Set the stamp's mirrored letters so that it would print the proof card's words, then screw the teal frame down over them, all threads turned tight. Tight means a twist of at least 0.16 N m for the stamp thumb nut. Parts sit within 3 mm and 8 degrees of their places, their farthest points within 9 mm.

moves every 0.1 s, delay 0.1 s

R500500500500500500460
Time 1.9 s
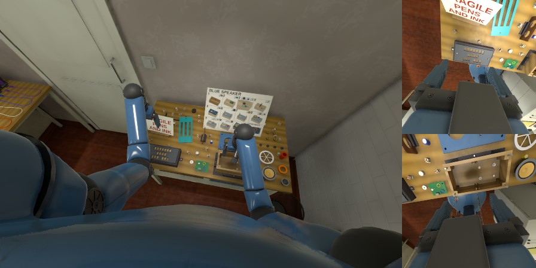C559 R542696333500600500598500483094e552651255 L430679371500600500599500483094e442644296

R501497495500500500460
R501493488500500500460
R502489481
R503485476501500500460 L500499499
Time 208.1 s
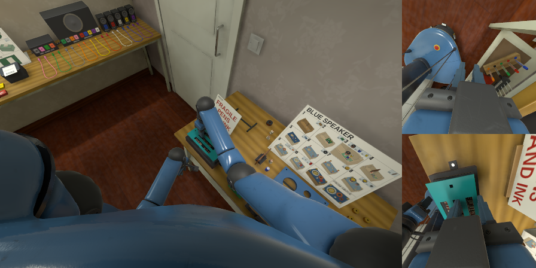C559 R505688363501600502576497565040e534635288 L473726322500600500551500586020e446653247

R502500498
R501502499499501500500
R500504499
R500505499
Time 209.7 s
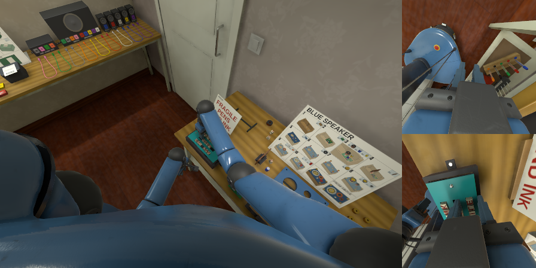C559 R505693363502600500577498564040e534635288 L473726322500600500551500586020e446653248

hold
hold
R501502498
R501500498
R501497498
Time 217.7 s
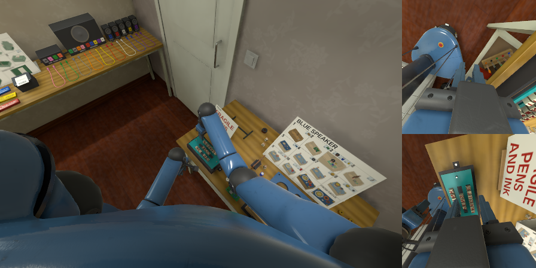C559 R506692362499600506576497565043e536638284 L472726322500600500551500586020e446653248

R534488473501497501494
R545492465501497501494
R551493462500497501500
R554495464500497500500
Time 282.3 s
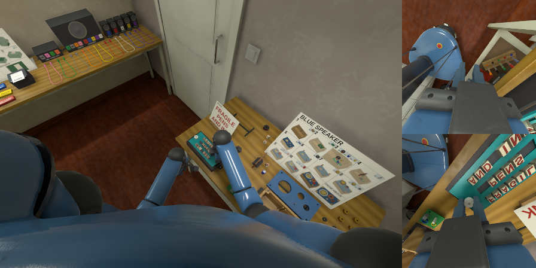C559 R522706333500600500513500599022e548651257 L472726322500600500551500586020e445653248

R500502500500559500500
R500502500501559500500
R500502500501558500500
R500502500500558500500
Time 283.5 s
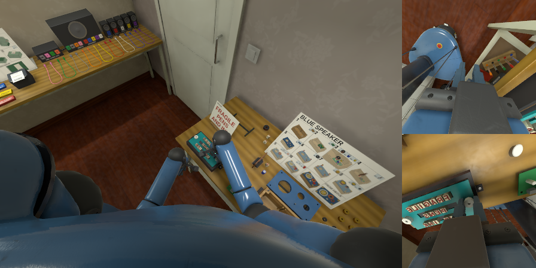C559 R522706333500600500542500409022e548651257 L472726322500600500551500586020e445653248

R500502501500559500500
R500502500500559500500
R500502500500559500500
R500502500500555500500
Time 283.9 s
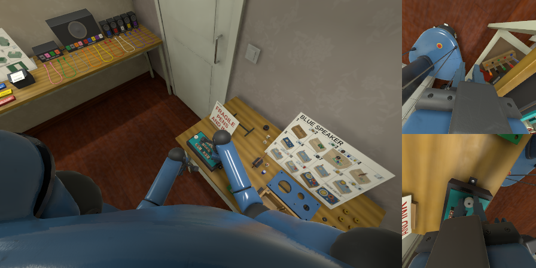C559 R522706333500600500456500410022e548651258 L472726322500600500551500586020e445653248

R500502500500534500500
R500502500500512500500
hold
hold
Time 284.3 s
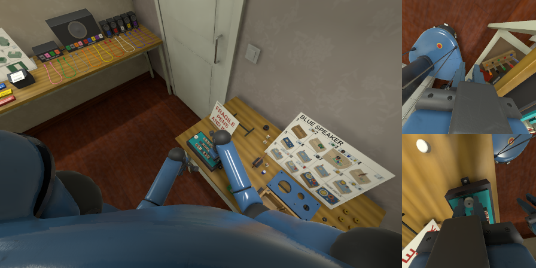C559 R522706333500600500416500445022e548651257 L472726322500600500551500586020e445653248

R500501500500500500510
R500501500500500500508
hold
hold
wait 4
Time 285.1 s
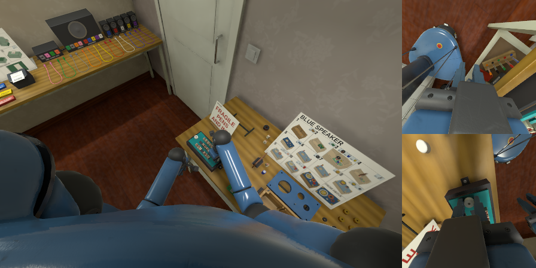C559 R522707332500600500416500445030e548651257 L472726322500600500551500586020e445653248

R500500500500496500500
R501499499500475500500
R501498499500454500500
R500498499500445500500
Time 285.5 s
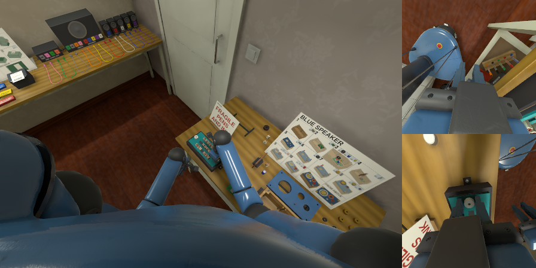C559 R522706332500600500442500419030e548651257 L472726322500600500551500586020e445653248

R500499500500442500500
R500500500500442500500
R500500500500442500500
R500500500500442500500
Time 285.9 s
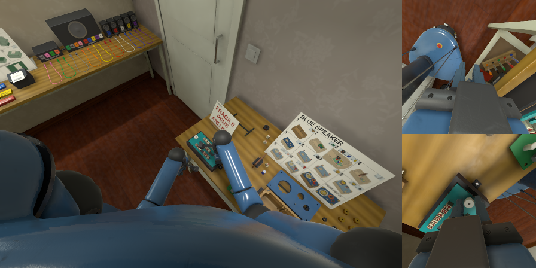C559 R522706332500600500516500401030e548651257 L472726322500600500551500586020e445653247

R500499500500442500500
R500499500500442500500
R500500500499442500500
R500500500499442500500
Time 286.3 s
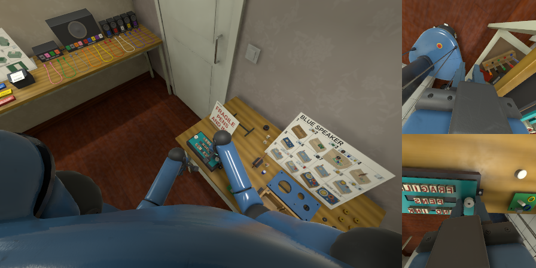C559 R522706332500600500587500451030e548651257 L472726322500600500551500586020e445653248

R500500500500443500500
R500500500500443500500
R500500500500442500500
R500500500500442500500
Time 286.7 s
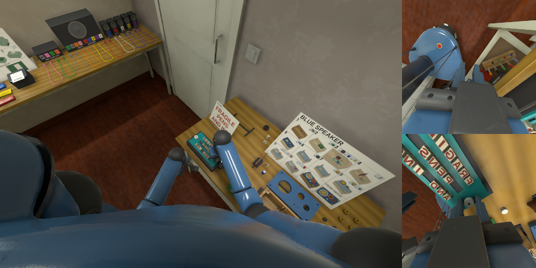C559 R522706332500600500589500546030e548651257 L472726322500600500551500586020e445653248

R500500500500442500500
R500500500500442500500
R500499500500442500500
R500499499500442500500
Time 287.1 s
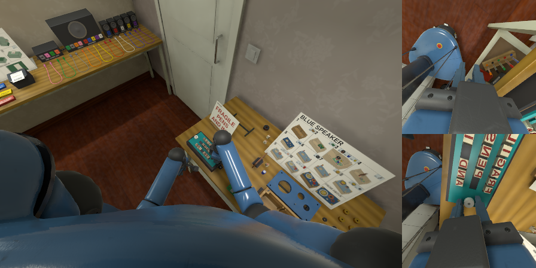C559 R522706332500600500520500598030e548651257 L472726322500600500551500586020e445653247

R500500499500442500500
R500500500500442500500
R500500500500443500500
R500500500500443500500
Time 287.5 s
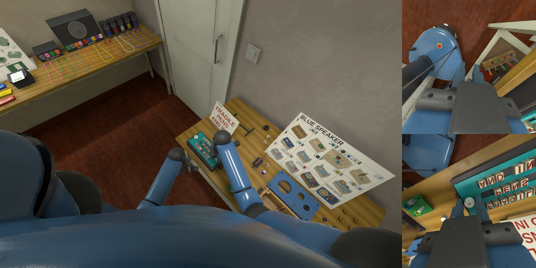C559 R522706332500600500436500577030e548651257 L472726322500600500551500586020e445653248

R500500500500442500488
R500499500500442500500
R500499500500446500500
R500500500500467500500
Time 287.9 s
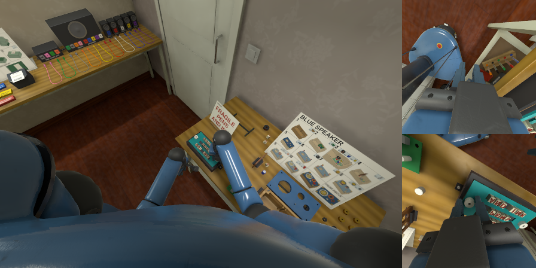C559 R522706332500600500400500501030e548651257 L472726322500600500551500586020e445653247

R500500500500493500500
R500500500500523500500
R500500500500547500500
R500500500500557500500
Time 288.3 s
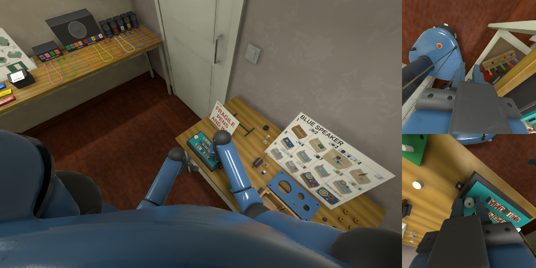C559 R522706332500600500402500518027e548651257 L472726322500600500551500586020e445653247

R500500500501558500500
R500500500501558500500
R500500500500558500495
R500500500500558500500
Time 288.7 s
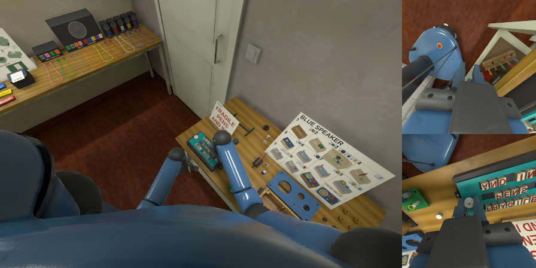C559 R522706332500600500452500588022e548651257 L472726322500600500551500586020e445653248

R500500500500558500500
R500500500500558500500
R500500500500558500500
R500500499500558500500
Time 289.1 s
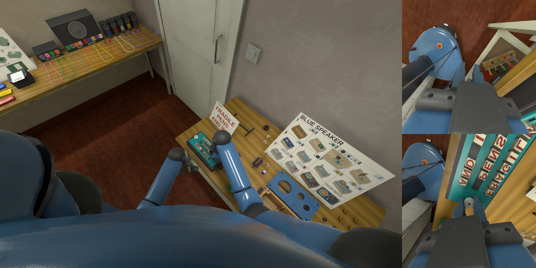C559 R522706332500600500539500592022e548651257 L472726322500600500551500586020e445653247

R500500499500558500500
R500500499500558500500
R500500499501558500500
R500500499500558500500
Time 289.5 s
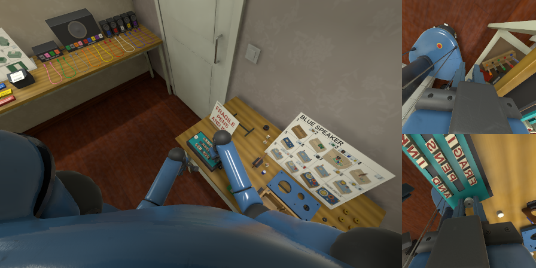C559 R522706332500600500599500517022e548651257 L472726321500600500551500586020e445653247

R500500499500558500500
R500500500500558500500
R500500500500559500500
R500500500500559500500
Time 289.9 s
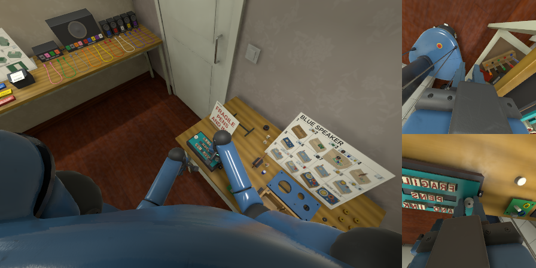C559 R522706332500600500582500442022e548651257 L472726322500600500551500586020e445653248

R500500500500558500500
R500500500500558500500
R500500500500558500500
R500500500500558500500
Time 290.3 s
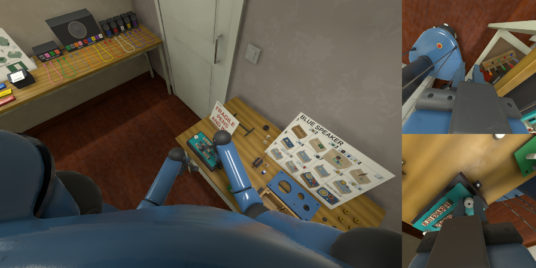C559 R522706332500600500506500400022e548651257 L472726322500600500551500586020e445653248

R500500500500558500500
R500500500500558500500
R500500500500554500510
R500500500500534500508
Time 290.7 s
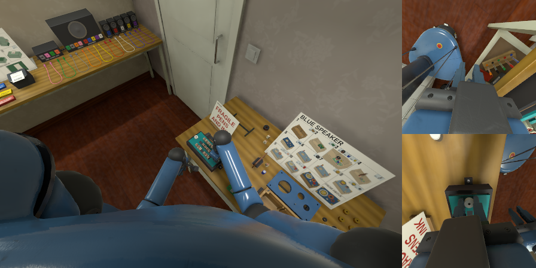C559 R522706332500600500420500439022e548651257 L472726322500600500551500586020e445653248

hold
hold
R500499500500500500500
hold
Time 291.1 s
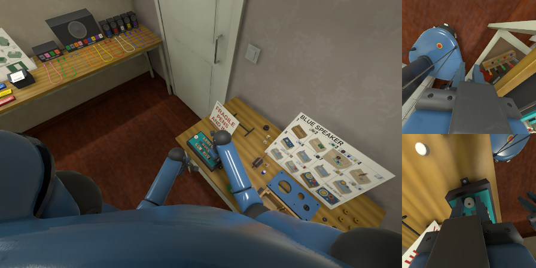C559 R522706332500600500415500448030e548651257 L472726322500600500551500586020e445653247

hold
R500500500
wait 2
R500500500500475500500
R500500500500450500500
R500500499500443500500
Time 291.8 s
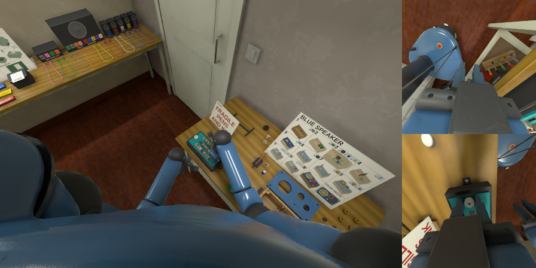C559 R522706332500600500440500420030e548651257 L472726322500600500551500586020e445653247

R500500499500442500500
R500500500500442500500
R500499500500442500500
R500499500500442500500
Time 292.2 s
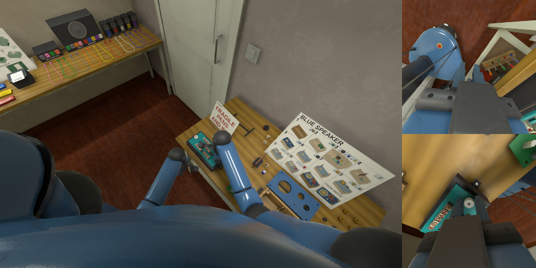C559 R522706332500600500524500403030e548651257 L472726322500600500551500586020e445653248

R500500500500442500500
R500500500500442500500
R500500500500442500500
R500500500500442500500
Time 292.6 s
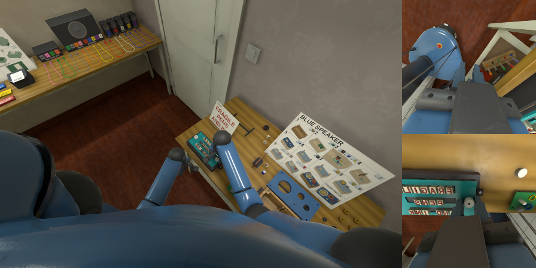C559 R522706332500600500585500448030e548651257 L472726322500600500551500586020e445653247

R500500500500441500500
R500500500500442500500
R500500499500442499500
R500499499500442499500
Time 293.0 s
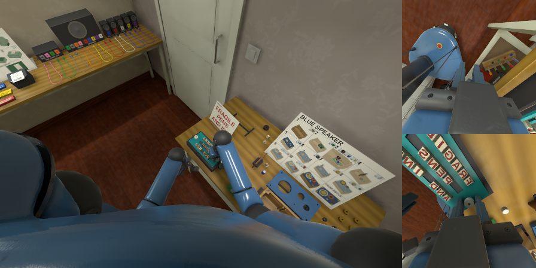C559 R522707332500600500594500534030e548651257 L472726322500600500551500586020e445653247

R500499500500442500500
R500500501500442500500
R500500500500441500500
R500500500500442500500
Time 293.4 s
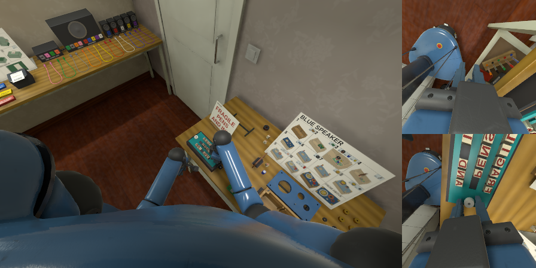C559 R522706332500600500521500598030e548651257 L472726322500600500551500586020e445653248

R500500500500442500500
R500499500500442500500
R500499499500442500500
R500500500500442500500
